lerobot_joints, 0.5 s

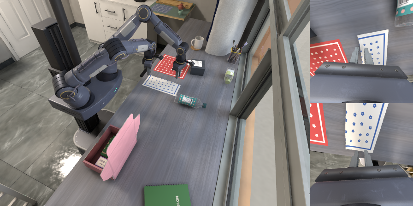R joints -49 73 24 62 -36 69 64, 333 284 90, 0 1 -100, 26 -97 0, 16. L joints 19 40 11 79 -31 61 -11, 541 339 90, 1 -1 -100, -26 -96 0, 16. Torso joints 476. Base. Camera 751 -632 891, -24 62 -75, 92 40 4
{"right_j1.pos": -48.7, "right_j2.pos": 73.3, "right_j3.pos": 24.0, "right_j4.pos": 62.1, "right_j5.pos": -35.6, "right_j6.pos": 69.4, "right_j7.pos": 64.2, "right_grip.pos": 14, "left_j1.pos": 19.4, "left_j2.pos": 40.1, "left_j3.pos": 11.3, "left_j4.pos": 79.0, "left_j5.pos": -30.9, "left_j6.pos": 60.8, "left_j7.pos": -11.3, "left_grip.pos": 14, "t1.pos": 476.2, "forward.pos": 0.0, "left.pos": 0.0, "turn_left.pos": 0.0}

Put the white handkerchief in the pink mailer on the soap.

{"right_j1.pos": -37.3, "right_j2.pos": 66.8, "right_j3.pos": 29.1, "right_j4.pos": 73.5, "right_j5.pos": -42.3, "right_j6.pos": 67.1, "right_j7.pos": 30.6, "right_grip.pos": 14, "left_j1.pos": 28.4, "left_j2.pos": 34.4, "left_j3.pos": 18.2, "left_j4.pos": 87.1, "left_j5.pos": -33.5, "left_j6.pos": 58.7, "left_j7.pos": -44.5, "left_grip.pos": 14, "t1.pos": 476.4, "forward.pos": 0.0, "left.pos": -0.1, "turn_left.pos": 0.0}
